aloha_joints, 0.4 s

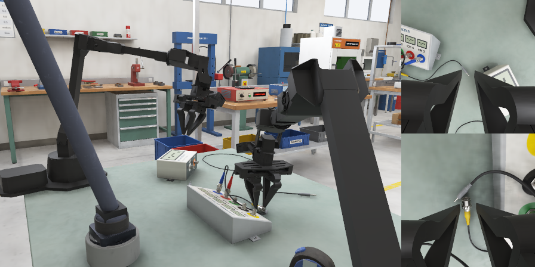R joints 52 41 67 5 72 -25, 370 -43 21, -6 5 -100, -97 24 7, 23. L joints 38 12 87 14 94 44, 321 202 169, -32 -6 -94, -12 99 -2, 18. Camera -213 -540 373, 60 77 -23, 79 -62 1
[0.664, 0.206, 1.527, 0.248, 1.635, 0.770, 0.27, 0.913, 0.712, 1.171, 0.082, 1.254, -0.438, 0.35]

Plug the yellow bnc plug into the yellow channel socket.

[0.664, 0.206, 1.527, 0.248, 1.635, 0.770, 0.27, 0.907, 0.731, 1.162, 0.093, 1.253, -0.443, 0.35]
